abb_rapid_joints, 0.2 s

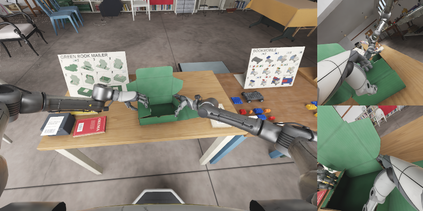R joints 36 47 -61 96 75 -15 65, 639 -81 59, -15 90 -41, 97 6 -22, 104, tips 6 -39 115, 25 140 113, 6 141 113, -12 141 111. L joints 62 54 -99 86 4 31 56, 604 103 88, 5 -44 -90, -11 89 -44, 54, tips 13 -16 134, 25 -86 136, 6 -85 135, -12 -87 131. Torso joints 786. Base. Head 0 50. Camera 131 0 680, 64 -1 -77, -1 -100 0
T_ROB_R: MoveAbsJ [36.5,46.7,-61.5,95.8,74.7,-14.9,64.5], vmax, fine, tool0;
T_ROB_R: g_MoveTo 103.7;
T_ROB_R: Set_thumb [5.7,-39.4,114.6];
T_ROB_R: Set_index [24.8,140.3,113.0];
T_ROB_R: Set_middle [6.3,141.0,113.0];
T_ROB_R: Set_ring [-11.8,140.7,111.2];
T_ROB_L: MoveAbsJ [61.8,54.2,-99.1,86.3,4.4,30.7,56.0], vmax, fine, tool0;
T_ROB_L: g_MoveTo 53.5;
T_ROB_L: Set_thumb [12.9,-16.0,133.9];
T_ROB_L: Set_index [24.8,-86.2,135.7];
T_ROB_L: Set_middle [6.3,-85.1,135.2];
T_ROB_L: Set_ring [-11.7,-86.6,131.2];
Set_torso [786.0];
Set_base [0.0,0.0,0.0];
Set_head [-0.5,50.3];

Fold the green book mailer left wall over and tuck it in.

T_ROB_R: MoveAbsJ [36.3,46.5,-62.2,95.2,76.2,-12.8,61.7], vmax, fine, tool0;
T_ROB_R: Set_thumb [4.7,-34.5,118.4];
T_ROB_R: Set_index [24.9,140.2,113.2];
T_ROB_R: Set_middle [6.3,140.8,113.1];
T_ROB_R: Set_ring [-11.7,139.0,112.3];
T_ROB_L: MoveAbsJ [70.1,52.3,-108.1,87.5,0.7,24.3,63.7], vmax, fine, tool0;
T_ROB_L: g_MoveTo 54.5;
T_ROB_L: Set_thumb [13.1,-15.9,133.9];
T_ROB_L: Set_index [24.9,-86.1,135.5];
T_ROB_L: Set_middle [6.8,-87.1,135.8];
T_ROB_L: Set_ring [-11.7,-86.5,131.1];
Set_head [-0.6,50.3];
